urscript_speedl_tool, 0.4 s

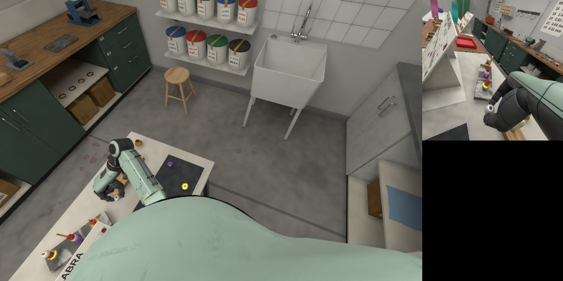R -421 823 259, 11 96 -24, -92 1 -39, 11, tips 19 33 149, 21 74 151, 8 53 81, -13 50 72. Base. Camera 953, 0 83 56, 100 0 0

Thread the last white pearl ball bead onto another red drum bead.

speedl(in_tool([0.038, 0.198, -0.029, 0.06, 0.01, -0.24]), a=5)
rq_move(255)
set_thumb([0.000, 0.000, 0.000])
set_index([0.000, 0.000, 0.000])
set_middle([0.000, 0.000, 0.000])
set_ring([0.000, 0.000, 0.000])
set_base([0.000, 0.000, 0.000])
